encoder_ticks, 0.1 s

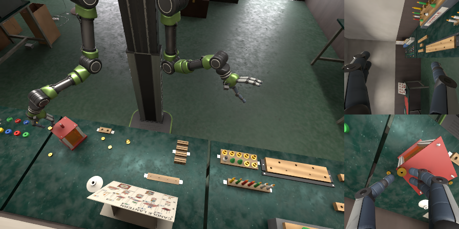R joints 31 10 84 -21 -59 -146, 504 -507 214, 2 0 -100, -51 86 -1, 31, tips 0 -24 145, 12 23 147, -12 23 147. L joints 60 -5 132 -1 -85 0, 339 664 512, 49 86 -14, -8 -12 -99, 126, tips 0 75 145, 12 -74 147, -12 -74 147. Torso joints 833. Base. Camera 1005 312 1176, -58 -4 -81, -11 99 3
2396,2159,3005,1814,1381,390,31,0,-24,145,12,23,147,-12,23,147,2726,1991,3550,2042,1078,2051,126,0,75,145,12,-74,147,-12,-74,147,833,0,0,2048

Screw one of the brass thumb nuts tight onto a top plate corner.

2395,2159,3006,1813,1380,391,31,0,-25,145,12,24,147,-12,23,147,2726,1991,3550,2042,1079,2051,126,0,75,145,12,-74,147,-12,-74,147,833,0,0,2048
